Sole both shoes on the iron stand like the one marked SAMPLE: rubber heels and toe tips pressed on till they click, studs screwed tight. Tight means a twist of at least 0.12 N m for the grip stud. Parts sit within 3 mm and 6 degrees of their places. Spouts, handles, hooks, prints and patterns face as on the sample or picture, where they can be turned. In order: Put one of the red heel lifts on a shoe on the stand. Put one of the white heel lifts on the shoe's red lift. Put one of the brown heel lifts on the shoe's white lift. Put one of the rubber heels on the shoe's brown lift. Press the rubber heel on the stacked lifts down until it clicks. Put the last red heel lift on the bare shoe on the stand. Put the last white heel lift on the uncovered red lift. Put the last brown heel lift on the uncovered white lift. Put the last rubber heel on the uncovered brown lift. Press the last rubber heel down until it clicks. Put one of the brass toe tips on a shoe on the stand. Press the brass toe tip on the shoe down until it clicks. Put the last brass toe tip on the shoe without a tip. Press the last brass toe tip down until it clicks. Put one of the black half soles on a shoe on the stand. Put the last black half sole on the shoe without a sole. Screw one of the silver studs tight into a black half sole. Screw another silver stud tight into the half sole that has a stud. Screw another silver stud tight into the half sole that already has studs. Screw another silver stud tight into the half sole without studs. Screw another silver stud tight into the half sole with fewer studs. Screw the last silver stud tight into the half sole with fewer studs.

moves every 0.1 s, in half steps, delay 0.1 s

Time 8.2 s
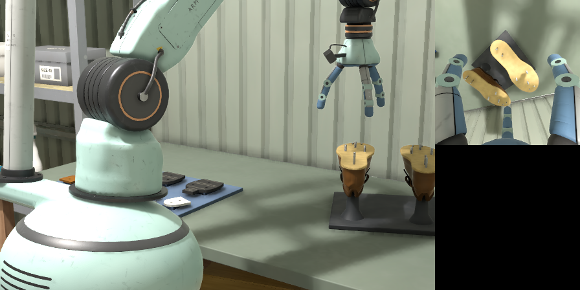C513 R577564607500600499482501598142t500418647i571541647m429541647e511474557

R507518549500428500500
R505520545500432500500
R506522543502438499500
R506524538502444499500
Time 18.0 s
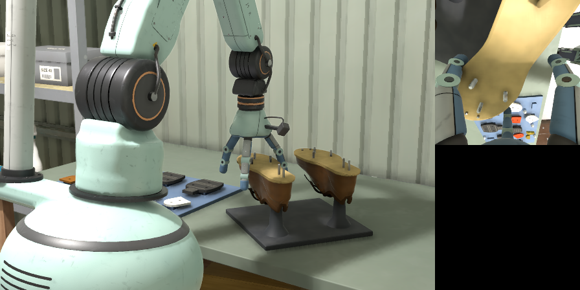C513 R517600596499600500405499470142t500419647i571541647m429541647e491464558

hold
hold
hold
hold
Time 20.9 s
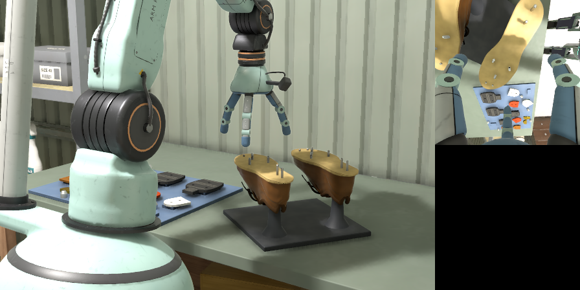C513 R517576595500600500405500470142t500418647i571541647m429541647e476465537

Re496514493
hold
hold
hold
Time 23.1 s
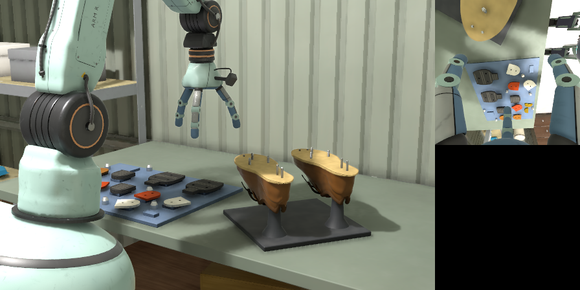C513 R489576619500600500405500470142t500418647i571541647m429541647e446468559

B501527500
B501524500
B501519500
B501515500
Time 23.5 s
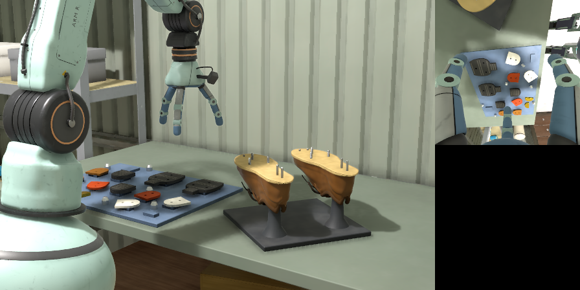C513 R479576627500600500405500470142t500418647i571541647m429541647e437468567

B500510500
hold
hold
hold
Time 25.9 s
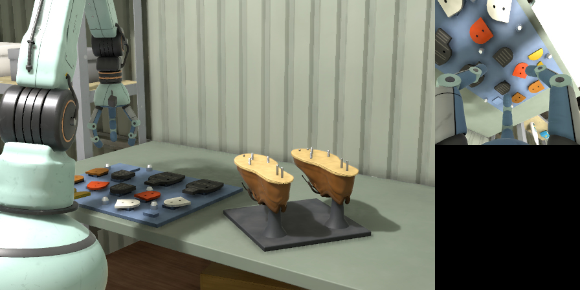C513 R429593656500600500407500536072t500453647i537521647m464521647e428475590

R460538523501522502500t500505500i498499500m501500500
R465540520501520502500t500505500m499501500
R471542517501516502500
R475544512500512500500t500501500
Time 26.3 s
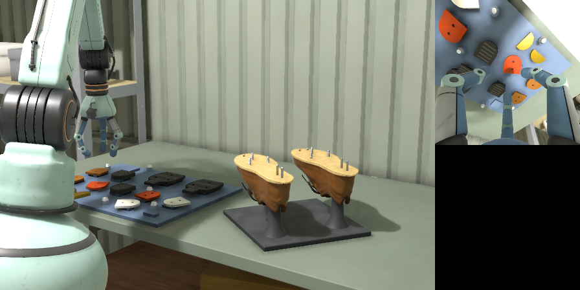C513 R420602661500600499415500552060t500459647i532518646m468518646e425480599

R483544510500508500500
R490544506503504501500
R495534503
R498518501500500500500
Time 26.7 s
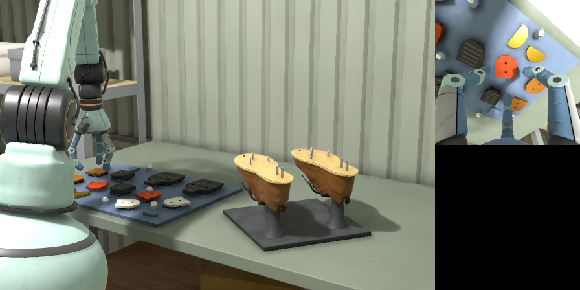C513 R416612663500600500419500558063t500460647i534520647m466520646e423485606

hold
hold
hold
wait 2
R502510496500502500500
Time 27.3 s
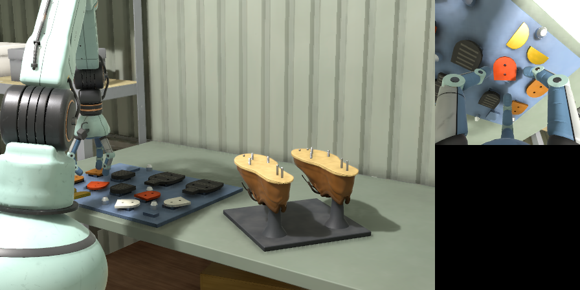C513 R416614664500600500419500558063t500460647i534520647m466520646e423486607

R506520494
R506524494500502500500
R504526495500502500500
R502528496500502500500
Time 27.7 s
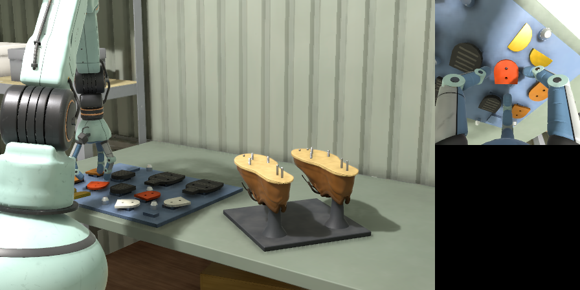C513 R417618663500600500419500559063t500460647i534520647m466520646e423487609

R503528498
R502522499
R500512500
hold
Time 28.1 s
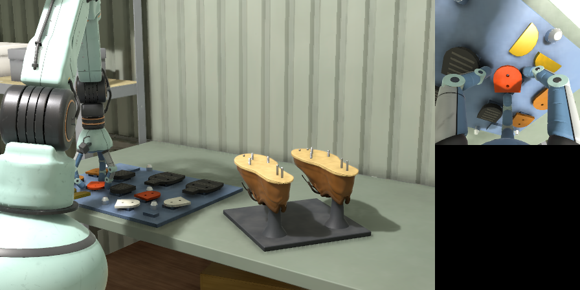C513 R417623662500600500420500560063t500460647i534520647m466520646e424490612

hold
Rt500505500i496497500m504498500
hold
Rt500505500i496497500
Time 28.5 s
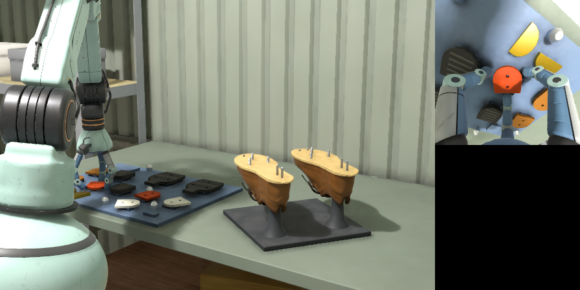C513 R417624662500600500420500560060t500462647i532519647m466519646e424491612

Rt500505500i495498500m500501500
Rt500505500i495498500
Rt500501500i498499500m502499500
Rt500504499i494495498m508495499
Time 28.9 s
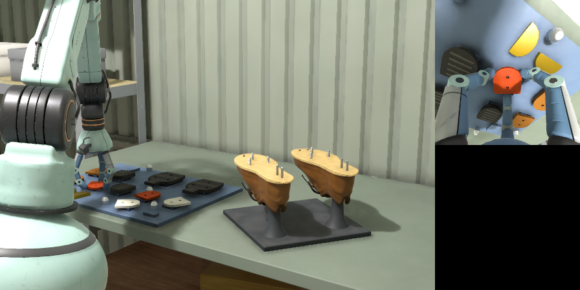C513 R417624662500600500420500560055t500467647i528518647m466520646e424491612

Rt500508497i490492496m514492497
Rt500510497i489491495m515492496
R501492497i490492496
R501478495
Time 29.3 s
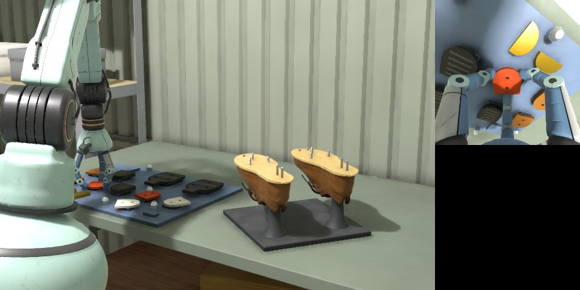C513 R417623662500600500420500560052t500468646i527517646m467518646e424491612

R508462491
R516450488
R527446482500498500500
R535448473500496500500
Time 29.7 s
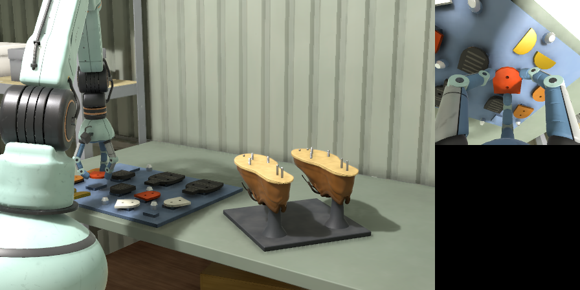C513 R420614660500600500420500560051t500467646i528516646m469518646e425486607

R547452461500496500500
R557456455500496500500
R567460448499494498500
R574466441497492499500
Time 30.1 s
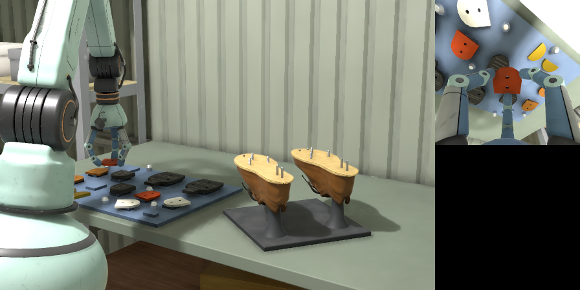C513 R431604651499600501418499557051t500467646i528516646m469518646e428478595

R578470439497492499500
R580470438499492498500
R581470437499490498500
R581470437499490498500t500509497m511492496
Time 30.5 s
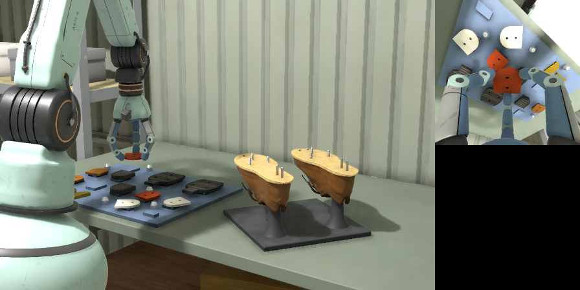C513 R448597637499600500414499551051t500467646i528516646m469518646e432472582

R581470437499490498500
R582470434497490499500
R582470434497490499500
R581470437499488498500
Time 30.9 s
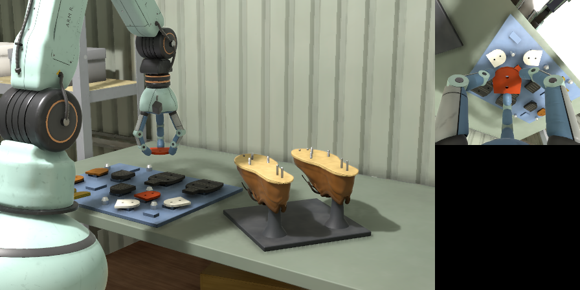C513 R466591623499600500410499544051t500467646i528516646m469518646e433468571

R583470436499488498500
R583470436497490499500
R581470437497490499500
R583470436498488497500
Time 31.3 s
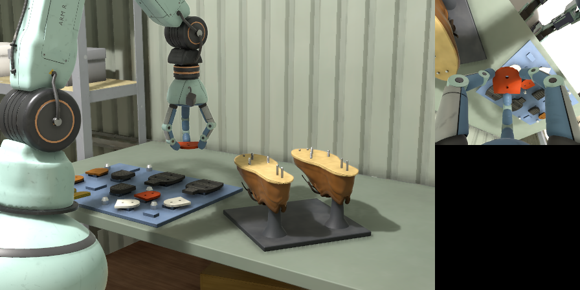C513 R483584609499600501407498537051t500467646i528516646m469518646e433467566

R582470434498490497500
R582470434497490499500
R585470435497490499500
R583472436497492499500
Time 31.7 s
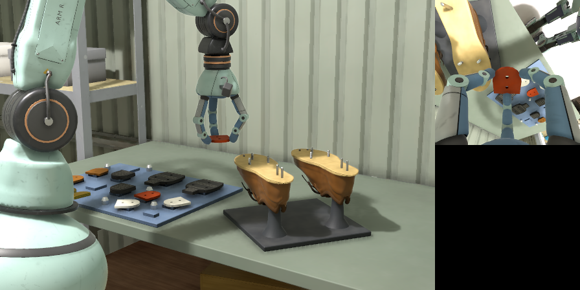C513 R501577595499600500404499529051t500467646i528516646m469518646e435467564

R581472437497492499500
R580476438499492498500
R574484441499494498500
R567496448497494499500
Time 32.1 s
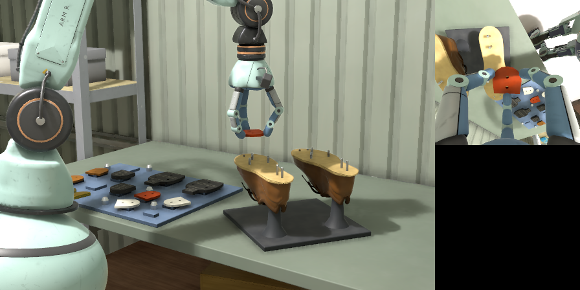C513 R518571581499600501403499523051t500467646i528516646m469518646e443469564

R554510457
R541522467499498498500
R529532479
R518538487500498500500
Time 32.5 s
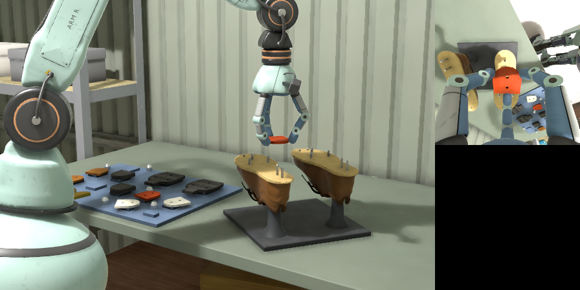C513 R529574572499600500402499520051t500467646i528516646m469518646e452472563

R508530493
R503520498
R500508500
hold
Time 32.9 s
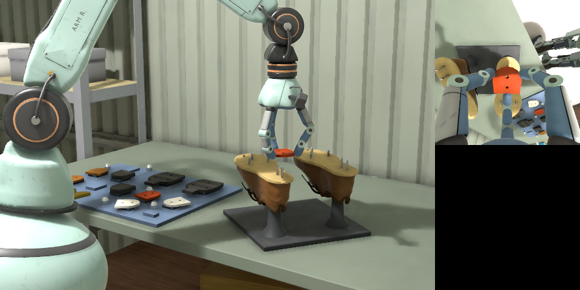C513 R531580571499600500402499520051t500467646i528516646m469518646e457474563

hold
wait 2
R497514499502500499500
R497526499504498500500
R497524499504498500500
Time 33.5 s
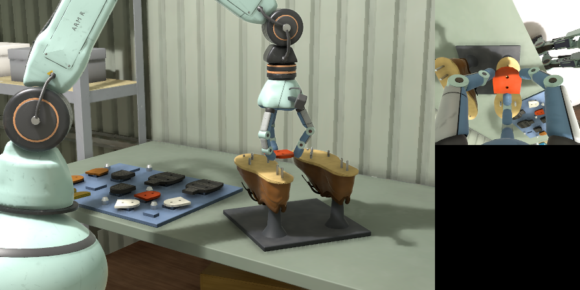C513 R531581571500600500402500520051t500467646i528516646m469518646e457474563

R499516498504498500500
R499512498
R500510500
R500510500
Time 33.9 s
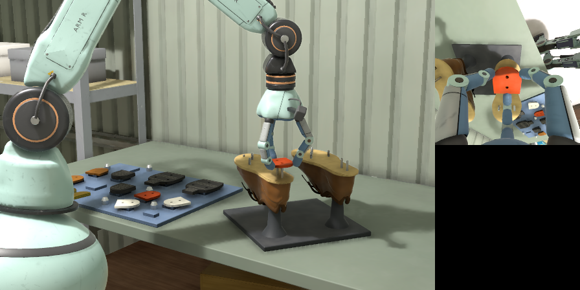C513 R531586571499600503402499518051t500467646i528516646m469518646e459475563

R500512500
R500516500
R500520500i491493497m511493497
R500516500
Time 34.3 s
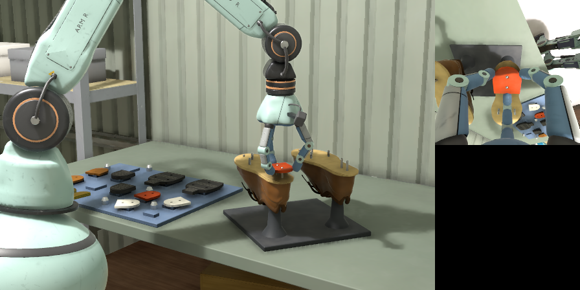C513 R531588571499600503402499518051t500467646i528516646m469518646e460476563

R500510500
R500506500
hold
hold
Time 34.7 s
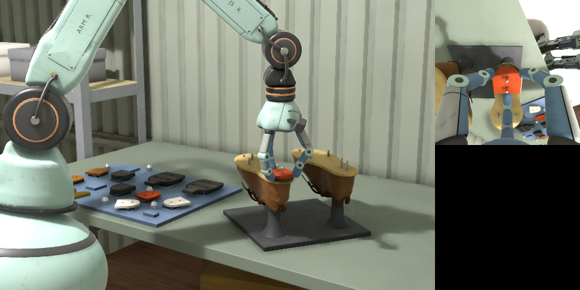C513 R531591571499600503402499518051t500467646i528515646m469518646e462477563

Rt500507498i492495498m508494498
Rt500503499i497498499m503498499
Rt500499500i501501500m499501500
Rt500497500i503502500m497502500
Rt500496500i504502500m496502500
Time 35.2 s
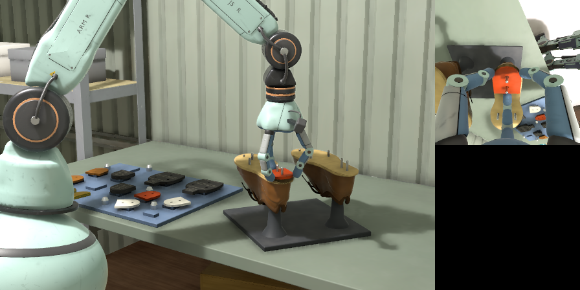C513 R531591571499600503402499518053t500466646i529516647m468518646e462477563

hold
hold
hold
R500496500
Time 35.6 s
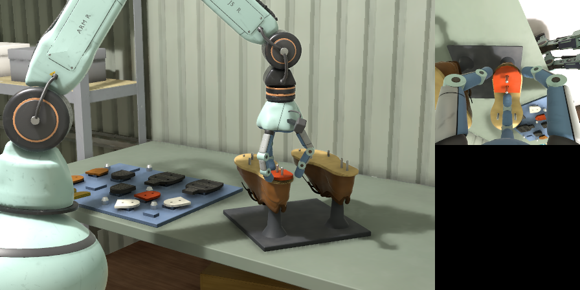C513 R531591571500600503402499518061t500462646i533518647m465520646e462477563

R498482501
R498466501t500499500i501501500m501499500
R493450504500502500500i501502500
R488442507
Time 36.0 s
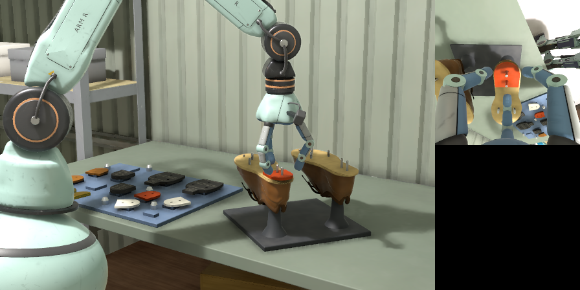C513 R530586571500600503402499518062t500461646i533518647m465520646e459476563

R481446511498504501500m501500501
R476456514498506501500
R469466518500506500500
R460476523500508500500
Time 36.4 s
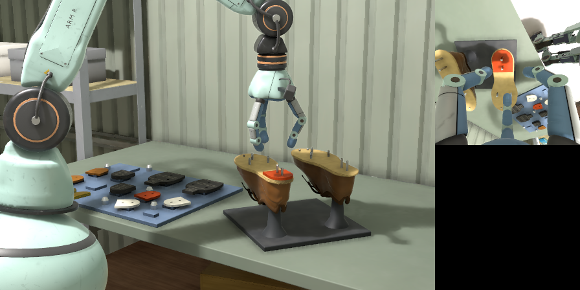C513 R526575574500600503402499522062t500461646i534520647m466520647e451472563

R453488527501508502500
R449498532501508502500
R444508535498512501500
R436518537500514500500
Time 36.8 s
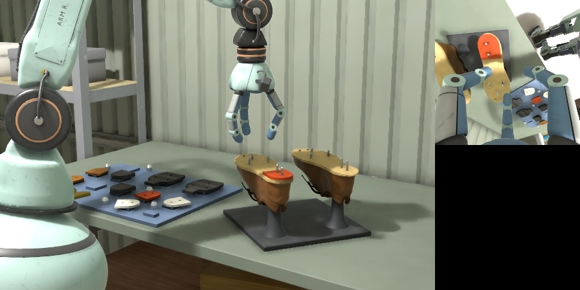C513 R515573580500600502404499528062t500461646i534520647m466519647e442468563

R427528542501516502500
R420532549501518502500
R414534552500520500500
R413534553500522500500
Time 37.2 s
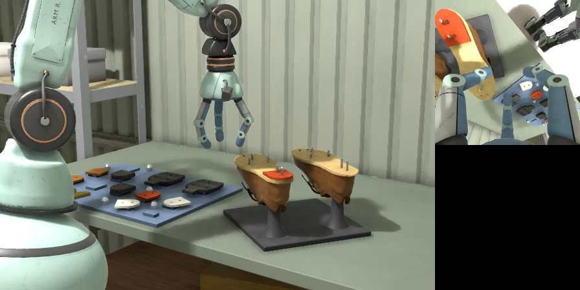C513 R498579590500600502409499541062t500461646i534520647m466519647e434466562

R414534552501522502500
R414534552501524502500
R416534551501522502500
R414534552501522502500
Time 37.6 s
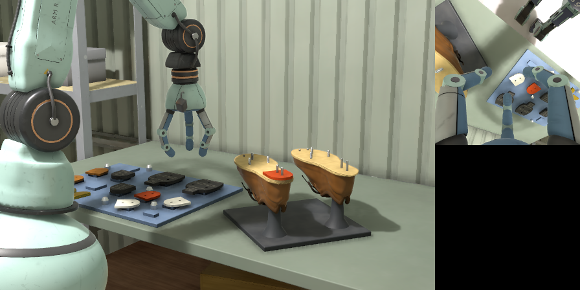C513 R479587601501600501417500556062t500461646i534520647m466519647e429465561

R413536553501522502500
R414536552501520502500
R421538548502518503500
R428540544502516503500
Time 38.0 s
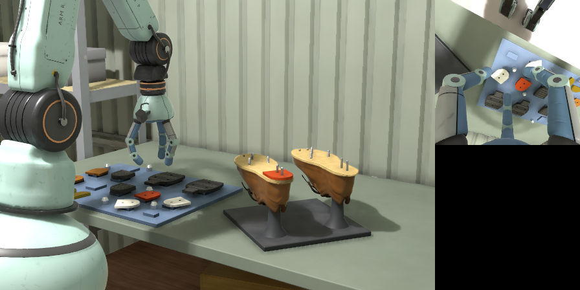C513 R460595612501600500427500568062t500461646i534520647m466519647e429466564

R437542539501512502500
R447544533501510502500
R457548525501508502500
R465552520501508502500
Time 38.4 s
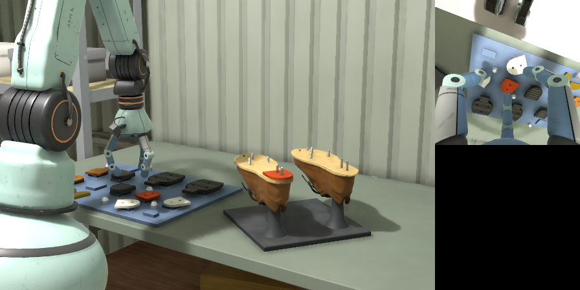C513 R447604619500600500434500575062t500461646i534520647m466519647e431468573

R476552514
R486548508501502502500
R493534504
R498520501
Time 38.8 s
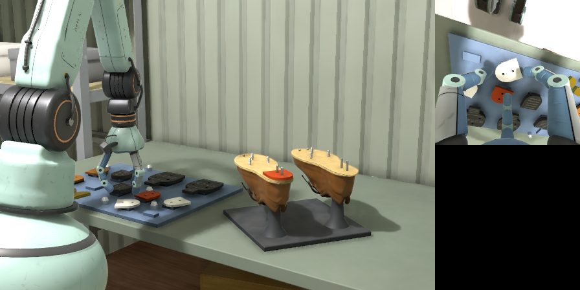C513 R443615622499600500436500577062t500461646i534520647m466519647e434473585

R500508500
hold
hold
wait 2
R500508500
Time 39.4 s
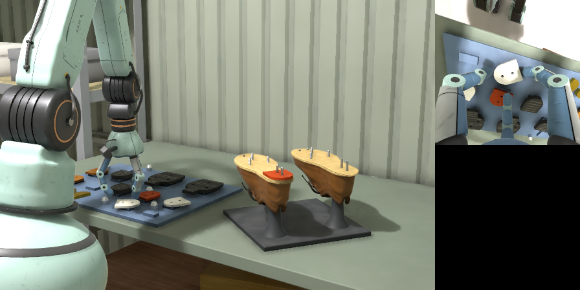C513 R443616622499600500436499577062t500461646i534520647m466519647e435475587

R501520502500502500500
R501528502
R499532503
R500524500
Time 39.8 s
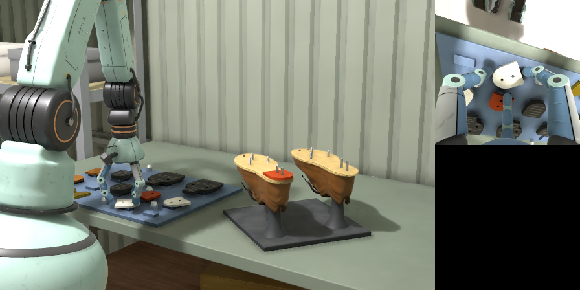C513 R443621623499600500437499578062t500461646i534520647m466519647e436477591

R500512500
R500504500
R500502500
hold
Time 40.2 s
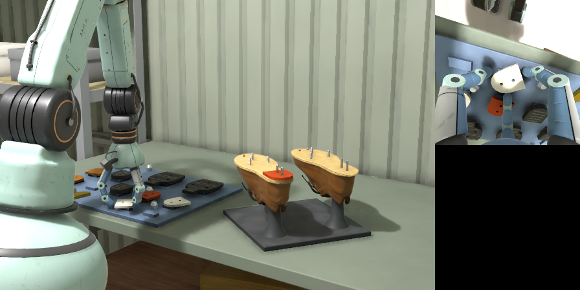C513 R443624623499600500437499578062t500461646i534520647m466519647e437479594

hold
Rt500505500i496497500m505497500
hold
Rt500505500i496497500m505497500
Rt500505500i496498500m505497500
Rt500502499i497498499m504498498
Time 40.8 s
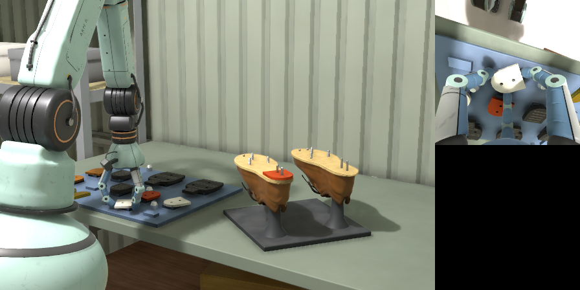C513 R443624623499600500437499578054t500465647i531517647m470517647e437479594

Rt500506498i492496497m509495497
Rt500509497i487493496m513492495
Rt500510497i487493496
R500498500
